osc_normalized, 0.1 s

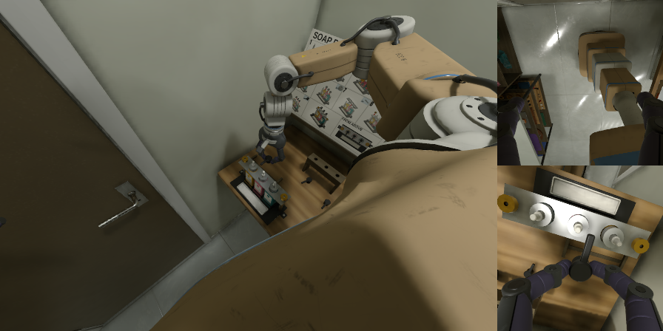R 328 -361 1058, 0 0 -100, 97 26 0, 16, tips 0 -16 145, 0 16 146. L 332 229 1364, -18 0 -98, 0 -100 0, 126, tips 0 75 146, 0 -74 147. Base. Head -40 55. Camera 71 -48 1586, 44 -37 -82, -64 -77 0

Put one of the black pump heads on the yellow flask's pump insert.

[0.084, 0.059, -0.003, 0.000, 0.000, 0.000, 0.97, 0.000, 0.000, 0.000, 0.000, 0.000, 0.000, 0.001, 0.002, 0.000, 0.000, 0.000, 0.000, -1.00, 0.000, 0.000, 0.000, 0.000, 0.000, 0.000, 0.000, 0.000, 0.000, 0.000, 0.000]
